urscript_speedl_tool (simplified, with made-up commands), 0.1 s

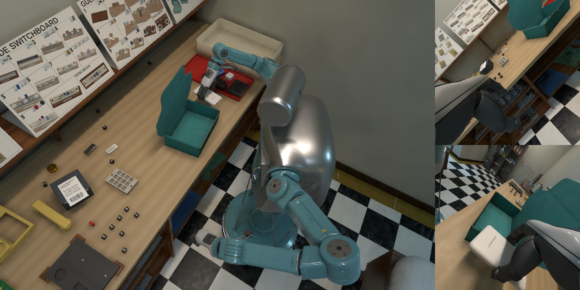R 40 1101 1097, 0 100 1, -61 1 -79, 62, tips 15 9 125, 20 85 125, 4 86 125. L 47 1079 331, 0 100 0, 82 0 -57, 40, tips 15 -19 124, 21 -74 125, 4 -74 125. Base. Camera 2017, 7 81 58, 100 -8 0

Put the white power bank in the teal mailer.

right: speedl(in_tool([0.028, 0.218, 0.012, 0.03, 0.02, -0.56]), a=5)
right: rq_move(130)
right: set_thumb([-0.010, 0.005, 0.001])
right: set_index([0.000, 0.000, 0.000])
right: set_middle([0.000, 0.000, 0.000])
left: speedl(in_tool([0.000, 0.000, 0.000, 0.00, 0.00, 0.00]), a=5)
left: rq_move(149)
left: set_thumb([0.000, 0.000, 0.000])
left: set_index([0.000, 0.000, 0.000])
left: set_middle([0.000, 0.000, 0.000])
set_base([0.000, 0.000, 0.00])
